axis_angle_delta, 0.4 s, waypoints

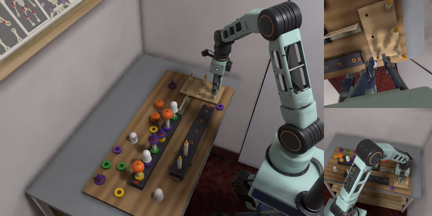R 423 -256 99, 0 0 -100, 13 -99 0, 30. Base. Camera 90 715 1035, 38 -57 -73, -84 -54 -1

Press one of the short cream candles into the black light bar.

position: 0.0 0.0 -1.0; rotation: -0.45 -0.89 -0.09 0.1
base: 0.0 0.0 0.0
